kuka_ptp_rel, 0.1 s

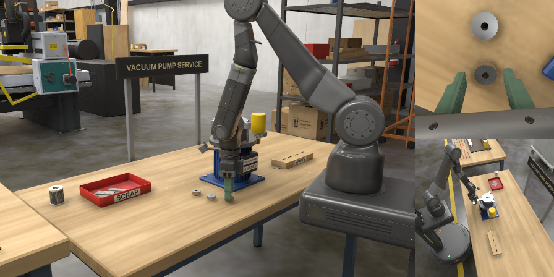R joints -11 53 110 0 17 -11, 437 5 32, 0 0 -100, 35 -94 0, 46. Torso joints 474. Base. Camera -97 1036 514, 50 -83 -25, -86 -51 0

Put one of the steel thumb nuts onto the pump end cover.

PTP_REL {A1 0.04, A2 0.95, A3 -0.16, A4 0.04, A5 -0.80, A6 -0.08}
